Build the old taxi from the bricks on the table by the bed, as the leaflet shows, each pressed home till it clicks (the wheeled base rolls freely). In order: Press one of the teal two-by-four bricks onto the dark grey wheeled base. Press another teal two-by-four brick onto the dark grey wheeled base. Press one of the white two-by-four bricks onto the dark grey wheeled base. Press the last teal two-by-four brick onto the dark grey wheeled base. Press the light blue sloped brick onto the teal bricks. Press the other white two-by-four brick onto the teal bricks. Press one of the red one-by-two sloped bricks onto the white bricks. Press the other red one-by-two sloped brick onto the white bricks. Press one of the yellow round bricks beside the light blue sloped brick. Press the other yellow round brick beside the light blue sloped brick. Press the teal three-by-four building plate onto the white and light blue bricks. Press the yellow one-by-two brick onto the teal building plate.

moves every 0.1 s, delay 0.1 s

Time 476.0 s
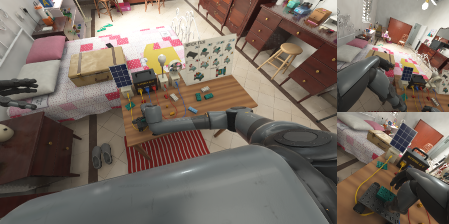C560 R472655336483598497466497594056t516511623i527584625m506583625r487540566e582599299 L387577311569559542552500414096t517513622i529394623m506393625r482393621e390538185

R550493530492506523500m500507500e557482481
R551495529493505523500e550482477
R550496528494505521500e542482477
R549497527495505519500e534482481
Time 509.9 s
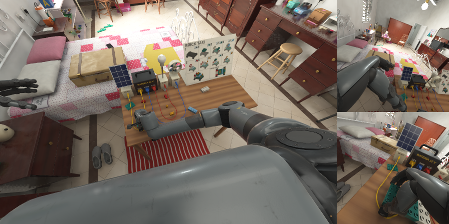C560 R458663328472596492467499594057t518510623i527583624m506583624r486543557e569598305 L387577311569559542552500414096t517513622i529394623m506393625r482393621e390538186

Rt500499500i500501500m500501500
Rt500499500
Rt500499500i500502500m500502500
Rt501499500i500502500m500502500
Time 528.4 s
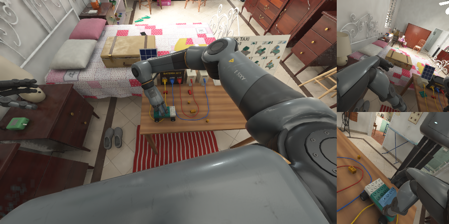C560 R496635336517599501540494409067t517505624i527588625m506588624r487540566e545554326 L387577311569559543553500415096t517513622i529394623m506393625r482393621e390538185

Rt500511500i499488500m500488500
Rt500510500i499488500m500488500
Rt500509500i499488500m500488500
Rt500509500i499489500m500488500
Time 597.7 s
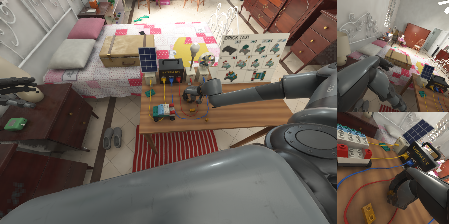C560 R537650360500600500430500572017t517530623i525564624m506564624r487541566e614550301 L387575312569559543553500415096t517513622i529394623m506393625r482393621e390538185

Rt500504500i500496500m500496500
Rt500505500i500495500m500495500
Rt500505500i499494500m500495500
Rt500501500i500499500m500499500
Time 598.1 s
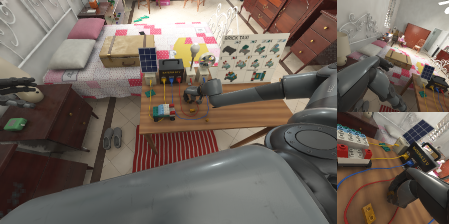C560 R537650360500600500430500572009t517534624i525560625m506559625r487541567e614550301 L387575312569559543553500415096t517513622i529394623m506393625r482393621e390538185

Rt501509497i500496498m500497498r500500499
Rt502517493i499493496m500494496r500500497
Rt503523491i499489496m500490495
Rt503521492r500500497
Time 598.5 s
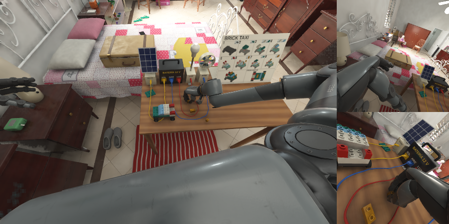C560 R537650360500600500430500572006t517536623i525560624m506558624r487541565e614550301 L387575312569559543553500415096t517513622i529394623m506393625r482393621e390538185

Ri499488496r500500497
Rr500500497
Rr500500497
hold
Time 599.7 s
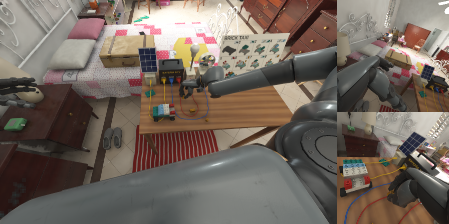C560 R526635358482597483429499571006t517536623i525560625m506558624r486542556e608534306 L387576312569559543553500415096t517513622i529394623m506393625r482393621e390539185

R475487499490498511500e453467524
R466485495493495508500e470486515
R457486487497493504500e488503508
R459491484504495498500
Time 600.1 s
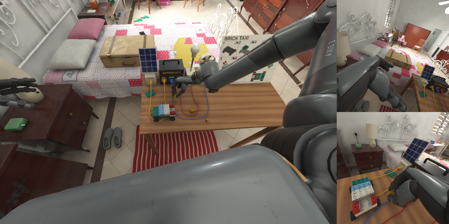C560 R511628354468589467425498566006t517536623i525560625m506558624r486542556e590522316 L387576312569559543553500415096t517513622i529394623m506393625r482393621e390539185

R466495482509497493500
R472495484512498490500e525540494
R469496483516499487500e509542501
R460497478520501485500
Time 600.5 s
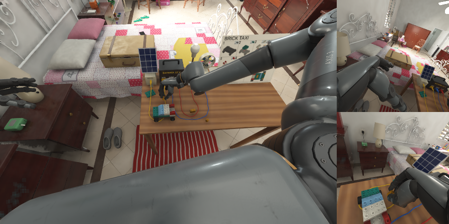C560 R496626348481596479422498563006t517536623i525560625m506558624r486542556e597537315 L387576312569559543553500415096t517513622i529394623m506393625r482393621e390539185

R462502480519502487500
R475512487513502492500
R489515494506501496500
R498509498502500499500t502519493
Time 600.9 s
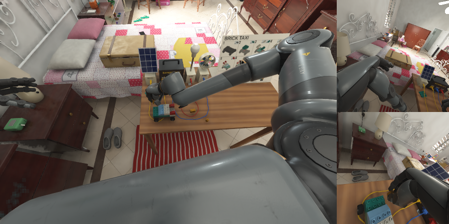C560 R484629341496600502423496564006t517536623i525560625m506558624r486542556e589548321 L387576312569559543553500415096t517513622i529394623m506393625r482393621e391538185

hold
hold
hold
hold
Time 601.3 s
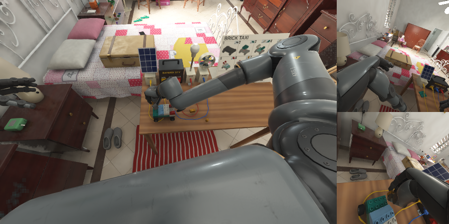C560 R483630341496600503423495564006t517536623i525560625m506558624r486542556e588549320 L387576312569559543553500415096t517513622i529394623m506393625r482393621e390538185

hold
hold
hold
R501500500
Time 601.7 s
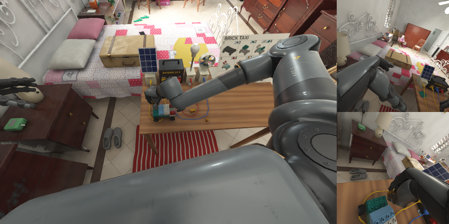C560 R483630341496600503423495564006t517536623i525560625m506558624r486542556e588549320 L387576312569559543553500415096t517513622i529394623m506393625r482393621e390538185

R501500500
R501500500
hold
hold
R500506500
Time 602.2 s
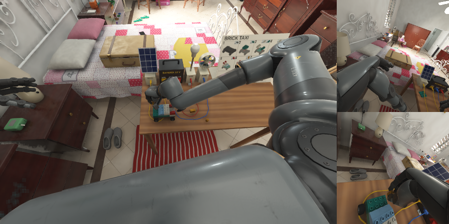C560 R484630341496600503423495564006t517536623i525560625m506558624r486542556e589549320 L387576312569559543553500415096t517513622i529394623m506393625r482393621e390538185

R500512499
R500514499
R500512499500500501500
R500508499
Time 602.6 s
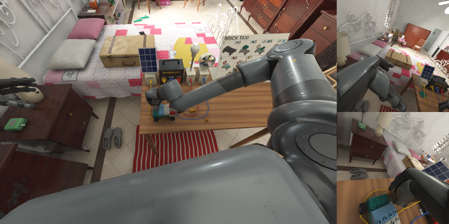C560 R484635341496600503423495564006t517536623i525560625m506558624r486542556e589553320 L387576312569559543553500415096t517513622i529394623m506393625r482393621e390538185

hold
hold
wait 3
R500500501
R500501502
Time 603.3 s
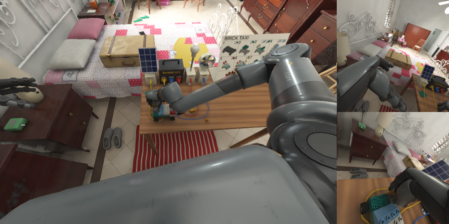C560 R484636340496600503423495564006t517536623i525560625m506558624r486542556e589554320 L387576312569559543553500415096t517513622i529394623m506393625r482393621e390538185

R499502501
R500503500
hold
R501502499
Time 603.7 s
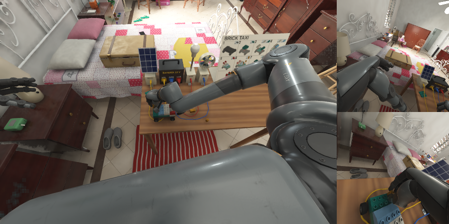C560 R483637341496600503423495564006t517536623i525560625m506558624r486542556e588554320 L387576312569559543553500415096t517513622i529394623m506393625r482393621e390538185

R501502498
hold
R501503499499500501500
R501503500499500502500
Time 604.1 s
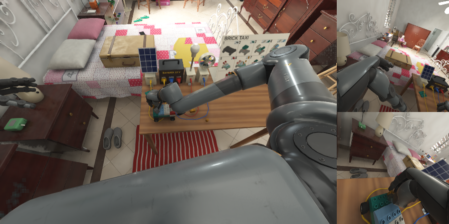C560 R484637340495600503423495564006t516536623i525560625m506558624r486542556e589555320 L387576312569559543553500415096t517513622i529394623m506393625r482393621e390538185

R501504500499500503500
R501505499
R501505499
R501505499499500501500
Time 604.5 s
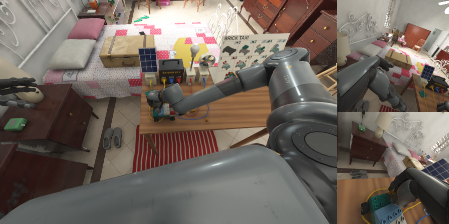C560 R484638341492600502423492564006t516536623i525560625m506558624r486542556e590557319 L387576312569559543553500415096t517513622i529394623m506393625r482393621e390538185

R501506499
hold
hold
hold
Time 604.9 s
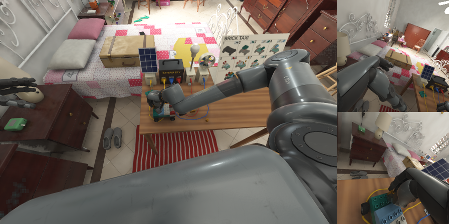C560 R484638341491600502423492564006t516536623i525560625m506558624r486542556e590557319 L387576312569559543553500415096t517513622i529394623m506393625r482393621e390539185

hold
R501503500
R500501500t502514495i499490497m500493497
R500501500500500500500t501505499i500497499m500498499e499497501
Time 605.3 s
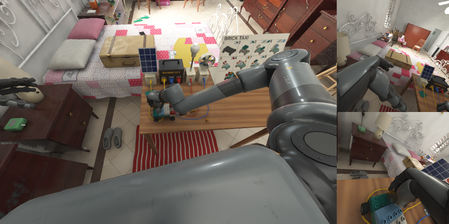C560 R484638341491600502424492564006t516536623i525560625m506558624r486542556e591557319 L387576312569559543553500415096t517513622i529394623m506393625r482393621e390539185

R500501500t500499500i500501500m500501500
Rt500499500i500501500m500501500
Rt500498500i500502500m500502500
Rt500498500i500502500m500502500
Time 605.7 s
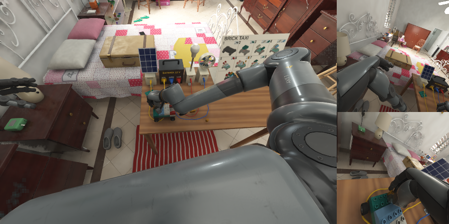C560 R484638341491600502424492564010t517534623i525562625m506559624r486542556e590556319 L387576312569559543553500415096t517513622i529394623m506393625r482393621e390539185

Rt500494500i501505500m500506500r500499502
Rt500493500i501506500m500507500r500499505
Rt500492500i500503500r500498506
Rt500494500r500498506
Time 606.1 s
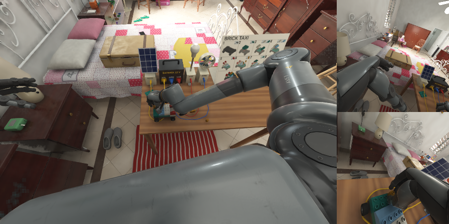C560 R484638341491600502424492564021t516529623i525567625m506566624r487541559e590556319 L387576312569559543553500415096t517513622i529394623m506393625r482393621e390539185

R500498500t501494500i500501500m500502500r500499505
R503486501499500501500t501495500i500502500m500502500r500500504
R510475503496499503500t500499500
R528478506488496508500t500501500
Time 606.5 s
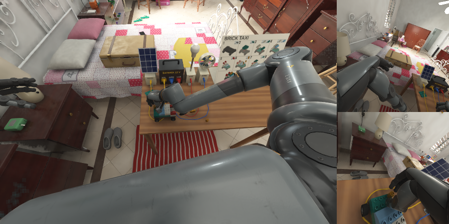C560 R484636340491600501423492564029t517523623i525568625m506568624r487540565e591554319 L387576311569559543553500415096t517513622i529394623m506393625r482393621e390538185

R543486507481494513500t500502500
R542491506482495513500
R534494505486496511500
R529496505488496509500e480450505
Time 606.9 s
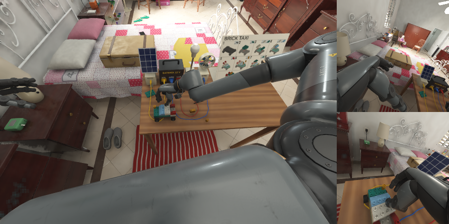C560 R498629342477595479420494560029t517524623i526569625m506569624r487540566e602539312 L387576312569559543553500415096t517513622i529394623m506393625r482393621e390539185

R532495506489494508500e474455507
R542496504488490507500e485476503
R550499497489486504500e503498497
R553504488494483500500e514506492
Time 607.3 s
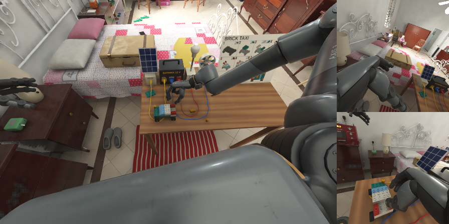C560 R516626343469585458413493550028t517524623i526569625m506569624r487540566e598524312 L387576312569559543553500415096t517513622i529394623m506393625r482393621e391538185

R552507484502481496500e518504488
R548508483510481493500e524502481
R547509483517482492500e530501472
R548510485523484493500e536504462
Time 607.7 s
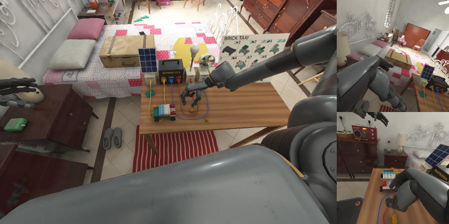C560 R538629337486590459403497525028t517524623i526569625m506569624r487540566e608525304 L387576311569559543553500415096t517513622i529394623m506393625r482393621e390539185

R548510487525486495500e538508454
R547511489525488496500e533510453
R540515492521491496500e523509462
R523520496512494497500e511509483
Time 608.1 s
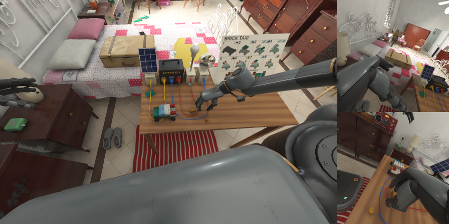C560 R559634334498600493400498505028t517524623i526569625m506569624r487540566e621529285 L387576312569559543552500415096t517513622i529394623m506393625r482393621e390539185

R509519499504497498500
R502511501
hold
hold
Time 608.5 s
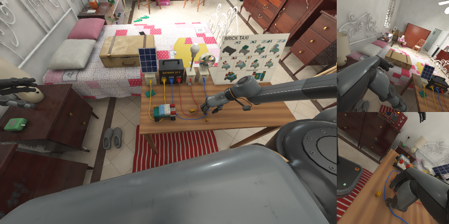C560 R564640333500600500400500501028t517524623i526569625m506569624r487540566e622531285 L387576311569559543553500415096t517513622i529394623m506393625r482393621e390538185

R500500499
hold
hold
hold
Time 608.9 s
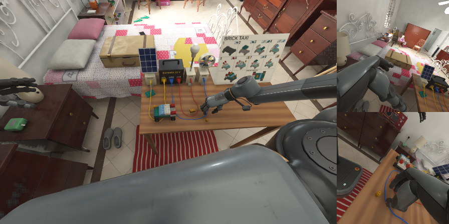C560 R563640333500600500400500501028t517524623i526569625m506569624r487540566e622531286 L387576312569559543553500415096t517513622i529394623m506393625r482393621e390538185

hold
hold
hold
hold
R499500500
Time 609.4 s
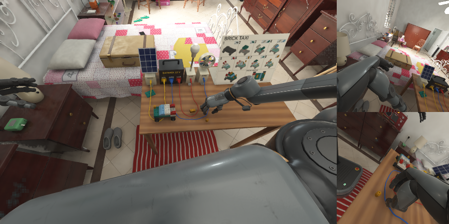C560 R563640333500600500400500501028t517524623i526569625m506569624r487540566e622531285 L387576312569559543553500415096t517513622i529394623m506393625r482393621e390538185

hold
R499499500
hold
hold
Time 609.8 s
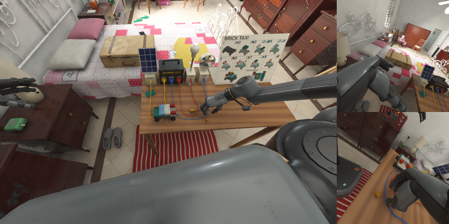C560 R563640333500600500400500501028t517524623i526569625m506569624r487540566e622531286 L387576312569559543553500415096t517513622i529394623m506393625r482393621e390538185

R501506492
R501511485501500500500
R502516484e504508495
R502518488t500502500i500497499m500498500e504511497
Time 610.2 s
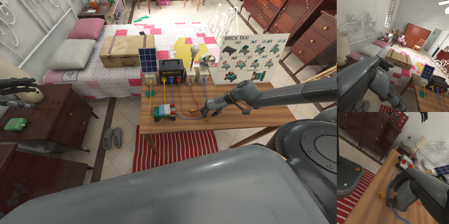C560 R563644329500600500400500501028t517524623i526569625m506569624r487540566e623531285 L387576311569559543553500415096t517513622i529394623m506393625r482393621e390538185

R501518493m500499500e500510504
R500515499t500508499i500495499m500496499r500500499e499508506
R499509500t500499500i500501500m500501500r500500501e499505504
R500503500500501500500t500506499i500498500m500496499r500500499
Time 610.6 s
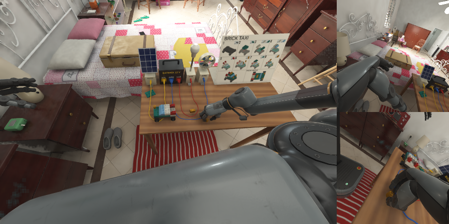C560 R564651327500600500400500501021t517529623i525565624m506566624r487540566e623536286 L387576311569559543553500415096t517513622i529394623m506393625r482393621e390538185

Rt500498501i500501501m500500501r500500501
Rt500504500i500498500m500498500r500500499
Rt500499501i500499501m500500501r500500501
Rt500503500i500496500m500496500
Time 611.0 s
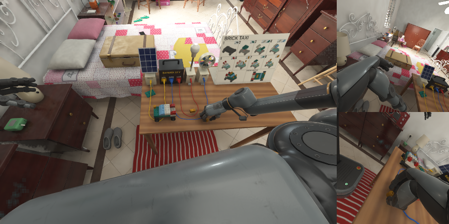C560 R564651327500600500400500502019t517530623i525565625m506565624r487540566e623536286 L387576312569559543553500415096t517513622i529394623m506393625r482393621e390538185

Rt500503500i500495500m500496500
Rt500504500i499494500m500495500
Rt500503500i500495500m500495500
Rt500499500i500499500m500495500
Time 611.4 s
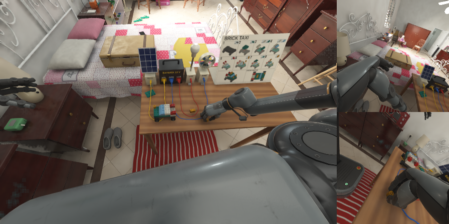C560 R564651327500600500400500502011t517532624i525560625m506560625r487540567e623536286 L387576312569559543553500415096t517513622i529394623m506393625r482393621e390538185

Rm500495500
Rm500495500
Rm500495500
Rt500506499i500496499m500498499r500500499
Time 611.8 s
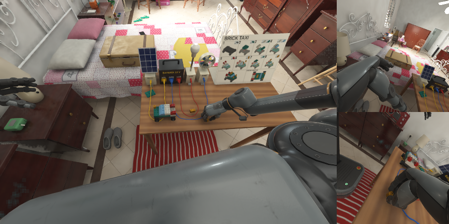C560 R564651327500600500400500502010t517531624i525560625m506555625r487540567e623536286 L387576312569559543553500415096t517513622i529394623m506393625r482393621e390538185

Rt501512497i499494498m500497497r500500497
hold
Rt501512497i499494498m500496498r500500497
Rt501513496i499492498m500495498r500500497
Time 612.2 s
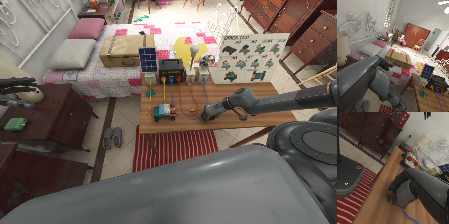C560 R564651327500600500400500502007t517533623i525559625m506555624r487540564e623536286 L387576312569559543553500415096t517513622i529394623m506393625r482393621e390538185

Rt501514495i499492497m500494497r500500497
Ri499490497m500493497r500500497
Rt501511497i499493498m500495498
Rt500504499i500498499m500498499r500500501
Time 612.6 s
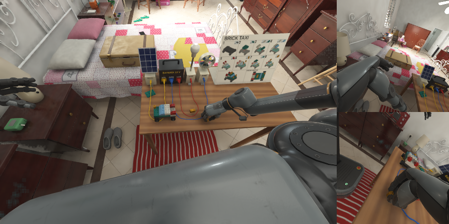C560 R564651327500600500400500502006t517534623i525558625m506554624r487540560e623536286 L387576312569559543553500415096t517513622i529394623m506393625r482393621e390538185

Rt500499500i500501500m500501500
Rt500499500i500502500m500502500
Rt500498500i500502500m500502500
Rt500498500i500502500m500503500
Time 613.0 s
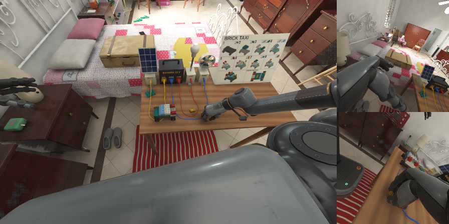C560 R564651327500600500400500502010t517532623i525560625m506556624r487540562e623536286 L387576312569559543553500415096t517513622i529394623m506393625r482393621e390538185

Rt500495500i501506500m500508500r500500501
Rt500495500i501506500m500510500r500500503
Rt500497500r500500504
hold
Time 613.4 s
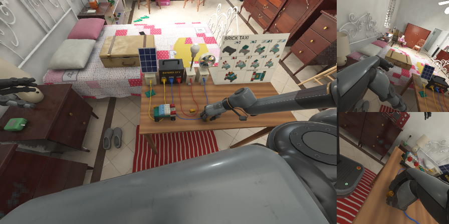C560 R564651327500600500400500502022t517527623i525566625m506565624r487540564e623536286 L387576312569559543553500415096t517513622i529394623m506393625r482393621e390538185

Rr500500502
R500501499
R500502499500499500500t500503500i500497499m500498500
R500501500m500499500
Rt501510498i500494499m500496499r500500498
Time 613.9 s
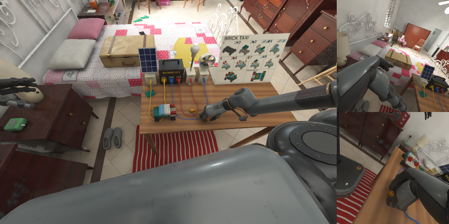C560 R564651327500600500400500501023t517527623i525567625m506567624r487540566e623536286 L387576312569559543553500415096t517513622i529394623m506393625r482393621e390538185

Rt500501500i500500501m500499500r500500501
Rt501506499i500498500m500496499r500500499
Rt500497501m500499500r500500501
Rt500501501i500495500m500496501
